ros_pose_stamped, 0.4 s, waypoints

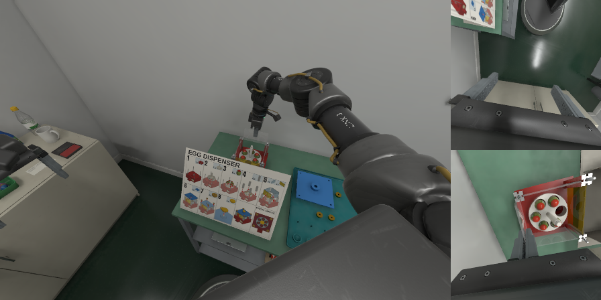R 657 -416 195, 0 0 -100, -74 67 0, 2. L 430 280 439, 0 0 -100, -71 71 0, 110. Base. Camera 124 -30 753, 63 -26 -73, -38 -93 0
right_pose: {position: {x: 0.6566, y: -0.4156, z: 0.1947}, orientation: {x: 0.407, y: -0.914, z: -0.001, w: 0.001}}
right_gripper: {position: 0.0022}
left_pose: {position: {x: 0.4300, y: 0.2801, z: 0.4389}, orientation: {x: 0.383, y: -0.924, z: -0.001, w: 0.001}}
left_gripper: {position: 0.1100}
base: {forward: 0.0000, left: 0.0000, turn_left: 0.000}

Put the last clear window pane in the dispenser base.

right_pose: {position: {x: 0.6569, y: -0.4159, z: 0.1536}, orientation: {x: 0.406, y: -0.914, z: -0.001, w: 0.001}}
right_gripper: {position: 0.0001}
left_pose: {position: {x: 0.4298, y: 0.2799, z: 0.4391}, orientation: {x: 0.383, y: -0.924, z: -0.001, w: 0.001}}
